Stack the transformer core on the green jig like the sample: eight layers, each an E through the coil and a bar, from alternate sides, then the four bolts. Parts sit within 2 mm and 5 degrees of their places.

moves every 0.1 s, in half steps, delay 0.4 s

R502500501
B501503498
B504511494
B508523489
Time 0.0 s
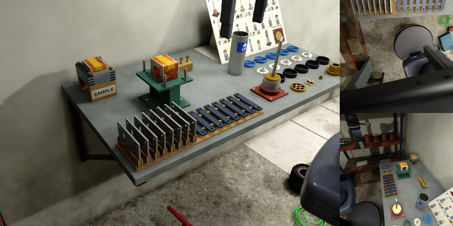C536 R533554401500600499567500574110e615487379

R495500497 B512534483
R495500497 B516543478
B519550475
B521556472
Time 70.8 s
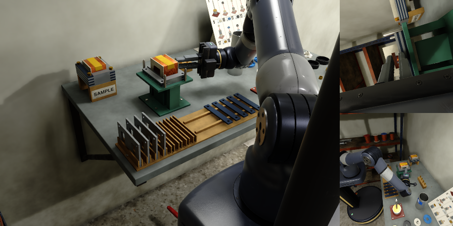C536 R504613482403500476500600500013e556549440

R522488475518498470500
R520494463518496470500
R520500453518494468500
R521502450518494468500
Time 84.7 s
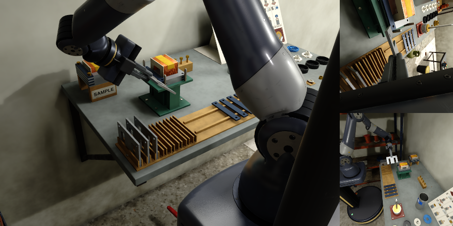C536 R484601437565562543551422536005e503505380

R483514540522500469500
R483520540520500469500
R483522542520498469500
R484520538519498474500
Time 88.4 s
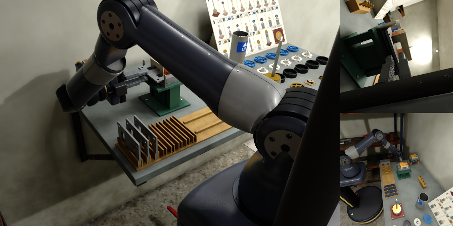C536 R481614463583499556499400501013e478549401

R514498506
R507498502
hold
hold
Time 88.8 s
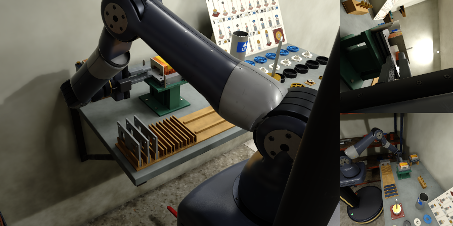C536 R484612466583501556500400501013e480546402

R488490487497500505500
R476480474493500510500
R478476467487500518500
R492478471481500528517
R508484471478500533500
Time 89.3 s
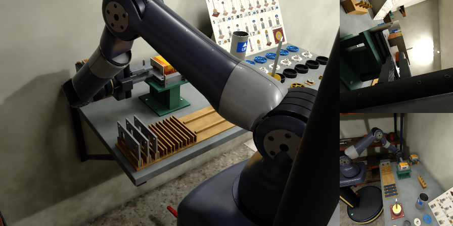C536 R484611465583502556501400502013e480544401

R524492468478500531500
R535498463478500531500
R543502460478502531500
R544504458478502531500
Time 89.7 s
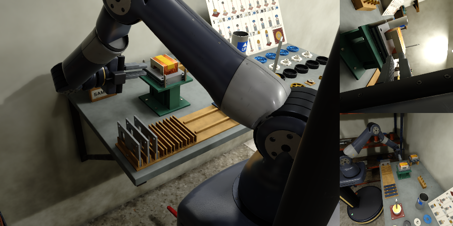C536 R481607460581521555517402513018e482535397

R542504459478500533500
R544504458477500534500
R547504461476500532500
R553510466478500531500
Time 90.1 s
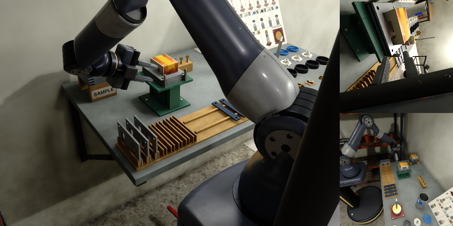C536 R488607452573548549539412528030e492519391

R559516474478502531500
R573526485478502533500
R582532495478500533500
R590540503478500533500
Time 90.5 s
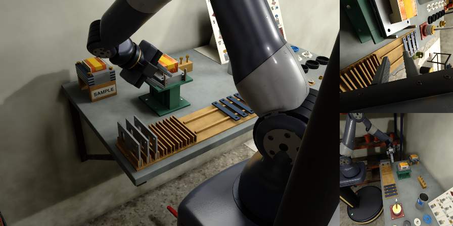C536 R497608443558571539558430541030e507505386

R596542507480500533500
R596542509480500533500
R596544507480500533500
R594542508480500533500
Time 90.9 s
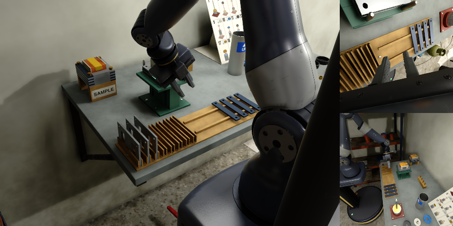C536 R513615440538589526573454550030e523497384

R590538509482500530500
R573532508486498523500
R551522504490498517500
R525510501
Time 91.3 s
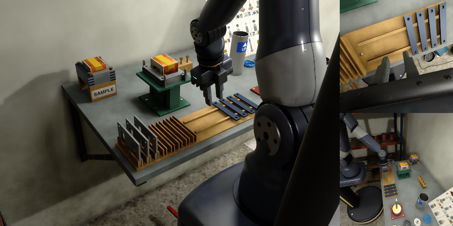C536 R534624442514598512582481554030e537495389

R508502500499500502500
hold
hold
hold
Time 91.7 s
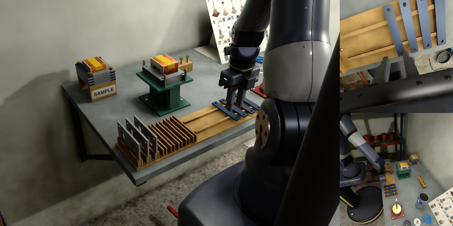C536 R548630444498600503583500555030e549498398

hold
hold
R499500498
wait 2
R500500500
hold
R502506499498500501495
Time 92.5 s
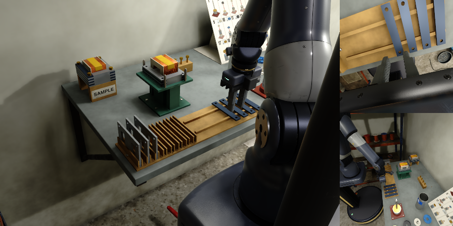C536 R548630444498600503583500555030e550499398

R506518498
R512528497
R513536496
R512534497
R505526496
R501514498
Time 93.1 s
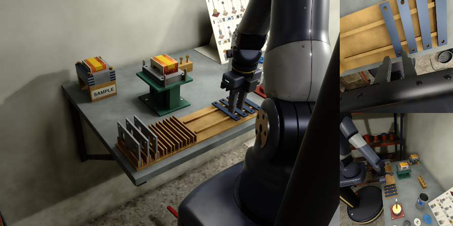C536 R549633444497600502583501555025e550500400

R500506500
hold
hold
R499498498500498500475
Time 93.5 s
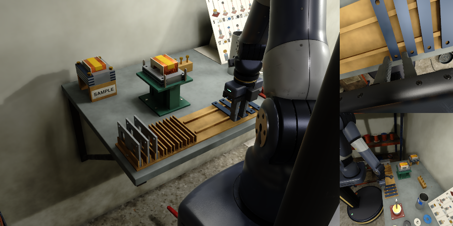C536 R550640443497600502583501555025e551503406

hold
hold
hold
hold
hold
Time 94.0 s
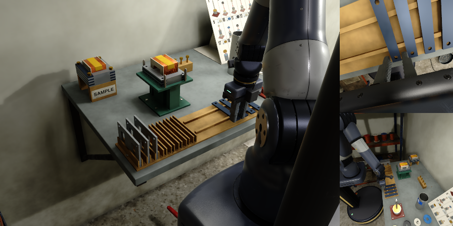C536 R550640443497600502583501556025e551504406

hold
hold
R500496500
R500476500
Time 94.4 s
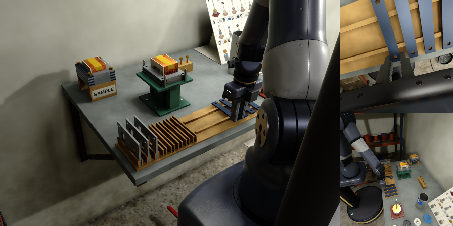C536 R550640443497600502583501556019e551504406

R498452499
R488426495
R477408492
R470400490
R469400492
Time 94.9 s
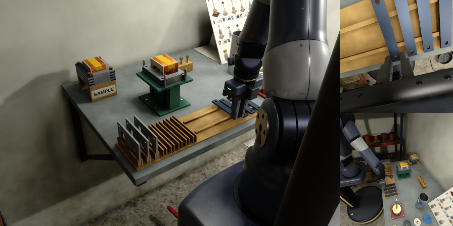C536 R550637443497600502583501556018e551503405

R463404502
R452412514
R439440532500502500500
R428468552
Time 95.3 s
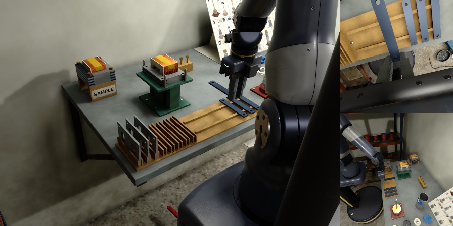C536 R545617442498600502583501556018e549494388

R421490565
R420502569
R425512570
R432520566
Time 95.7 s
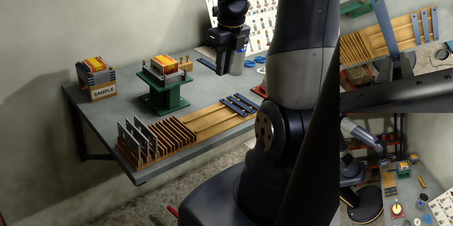C536 R533601446498600502583501555018e547490378

R452524549
R470524534
R490514517
hold
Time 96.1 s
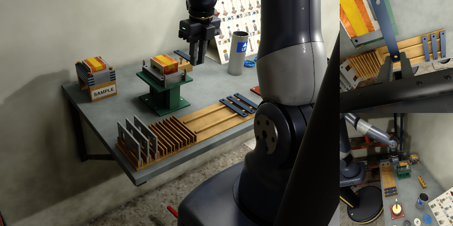C536 R516602461498600501583501556018e539496391

hold
R501498498
hold
hold
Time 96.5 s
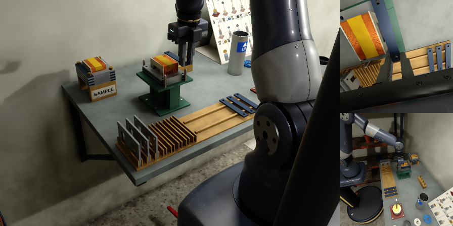C536 R511607468498600502583501556018e535501399

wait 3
R498504499500498500500
R494512500
R494522502499498498500
R498526501498498499500
R500522500498500499500
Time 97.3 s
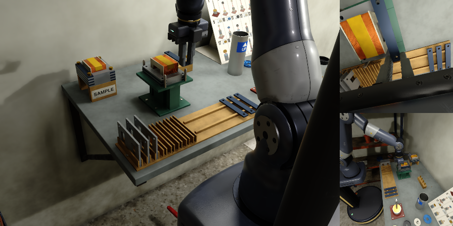C536 R511607468498600502583501556018e535501399

R499516498498500499500
hold
R499500496500500500510
R499498498500500500505
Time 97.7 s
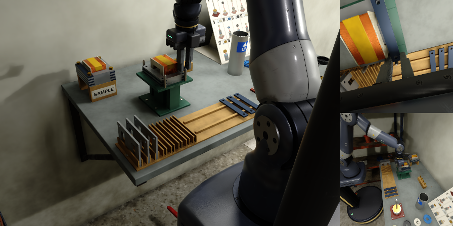C536 R510612468499600500582501557018e533503402

hold
hold
hold
hold
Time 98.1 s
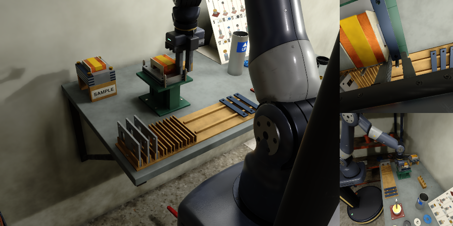C536 R509613468500600499582501557025e533504403

R503478497500502500500
R505458490500502500493
R514454463502502501500
R516468433505500503500
R494488416508500506500
R464506413510500507500
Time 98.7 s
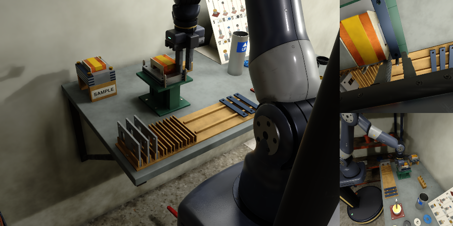C536 R510609467500600499583501556021e534502401

R450514415513500509500
R446514414513500509500
R446514416514500511500
R445514418514500511500
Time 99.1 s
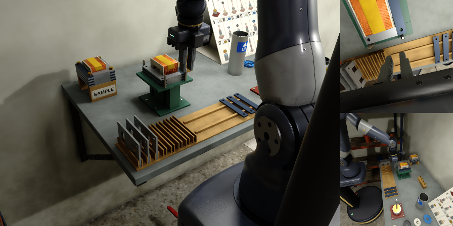C536 R509605453496600504583501556016e537496390

R446514416514500511500
R446516416511500509500
R448518421511500509500
R452524427511500509500
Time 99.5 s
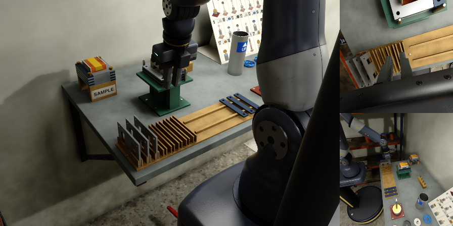C536 R497609435490598514583500556016e536491377

R469530451508500506500
R485534477503500503500
R496522495
hold
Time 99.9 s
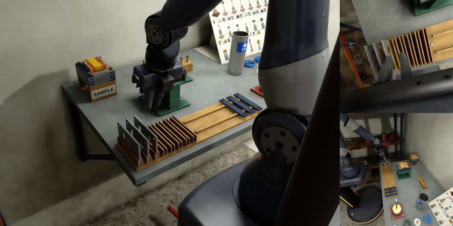C536 R486612417484596524583500556016e535490368

R502500499
hold
R500502500
R502516501
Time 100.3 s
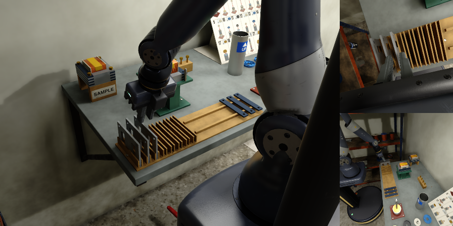C536 R482618412482595527583500556016e530491369

R502530499
R502536499
R500532500
R500520500
hold
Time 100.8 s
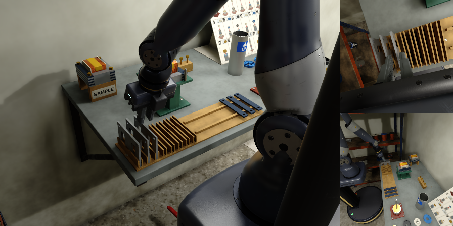C536 R482619412482595526583500556016e529491370

hold
hold
R502498499501500502484
hold
